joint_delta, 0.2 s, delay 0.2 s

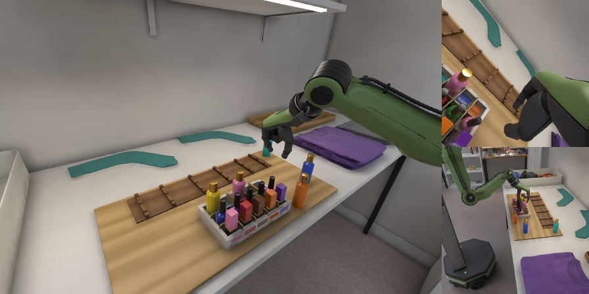R joints 0 25 115 -84 17, 459 -335 167, -8 -25 -97, 96 -27 -1, 18, tips 15 24 124, 15 70 126, 7 43 74, -10 41 66. Torso joints 820. Base. Camera 306 155 418, 51 -74 -45, -81 -58 3

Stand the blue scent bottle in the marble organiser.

R463592463481690501t500499500i500500500m500500500r500500500 B500500500
